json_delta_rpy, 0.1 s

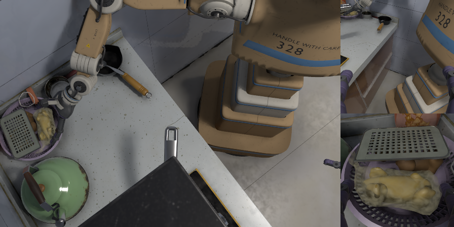R 368 -792 44, 51 -62 -60, -81 -58 -9, 124, tips 0 -71 147, 0 70 147. L 338 81 287, -41 -79 -45, -91 39 15, 126, tips 0 75 146, 0 -74 147. Camera 543 -323 1091, -25 -5 -97, -15 99 -2

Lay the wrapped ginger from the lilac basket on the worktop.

{"right": {"position": {"x": 0.1, "y": -0.3, "z": 1.7}, "grip": 0.85, "thumb": {"thumb_x": 0.0, "thumb_y": 3.5, "thumb_z": 0.5}, "index": {"index_x": 0.0, "index_y": -4.7, "index_z": 0.5}}}
